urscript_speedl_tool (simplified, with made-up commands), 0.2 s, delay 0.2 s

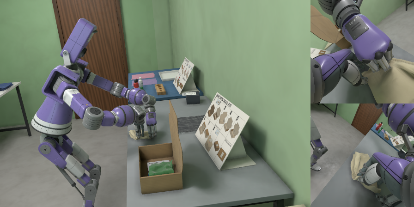R -175 754 1593, 0 100 1, -9 -1 100, 0, tips 15 39 124, 23 50 125, 5 50 126, -12 47 122. L -97 753 1595, 0 100 -1, -9 1 100, 27, tips 15 -26 124, 21 -68 125, 4 -68 125, -12 -68 121. Base. Camera 779, -3 33 95, 100 9 0

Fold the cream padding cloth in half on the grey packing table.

right: speedl(in_tool([0.000, 0.000, 0.000, 0.00, 0.00, 0.00]), a=5)
right: rq_move(255)
right: set_thumb([0.000, 0.000, 0.000])
right: set_index([0.000, 0.000, 0.000])
right: set_middle([0.000, 0.000, 0.000])
right: set_ring([0.000, 0.000, 0.000])
left: speedl(in_tool([-0.002, 0.001, -0.003, 0.00, 0.00, 0.00]), a=5)
left: rq_move(183)
left: set_thumb([0.000, 0.000, 0.000])
left: set_index([0.000, 0.000, 0.000])
left: set_middle([0.000, 0.000, 0.000])
left: set_ring([0.000, 0.000, 0.000])
set_base([0.000, 0.000, 0.00])
